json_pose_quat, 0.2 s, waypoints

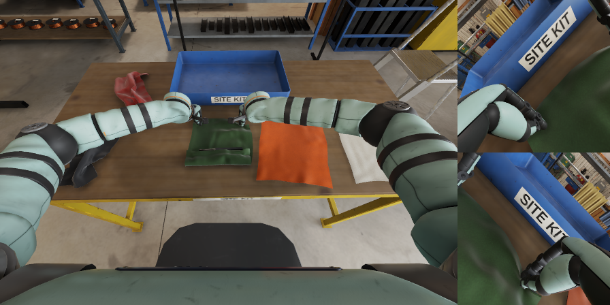R 563 -52 16, -1 7 -100, 100 9 0, 0, tips 13 34 105, 18 41 105, 4 40 105. L 564 119 13, -1 -7 -100, -100 8 0, 0, tips 11 -42 101, 17 -37 103, 4 -43 103. Base. Head 0 55. Camera 100 0 556, 52 0 -86, 0 -100 0
{"right": {"position": [0.563, -0.052, 0.016], "rotation": [0.027, -0.674, -0.738, -0.022], "gripper": 0.000, "thumb": [0.013, 0.034, 0.105], "index": [0.018, 0.041, 0.105], "middle": [0.004, 0.040, 0.105]}, "left": {"position": [0.564, 0.119, 0.013], "rotation": [0.027, 0.678, -0.734, 0.022], "gripper": 0.000, "thumb": [0.011, -0.042, 0.101], "index": [0.017, -0.037, 0.103], "middle": [0.004, -0.043, 0.103]}, "base": [0.000, 0.000, 0.000], "head": [0.000, 0.959]}

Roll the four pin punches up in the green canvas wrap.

{"right": {"position": [0.560, -0.052, 0.025], "rotation": [0.026, -0.674, -0.738, -0.022], "thumb": [0.017, 0.066, 0.088], "index": [0.015, 0.021, 0.095], "middle": [0.004, 0.030, 0.099]}, "left": {"position": [0.561, 0.119, 0.023], "rotation": [0.027, 0.678, -0.735, 0.022], "thumb": [0.016, -0.063, 0.089], "index": [0.015, -0.021, 0.094], "middle": [0.004, -0.036, 0.100]}}
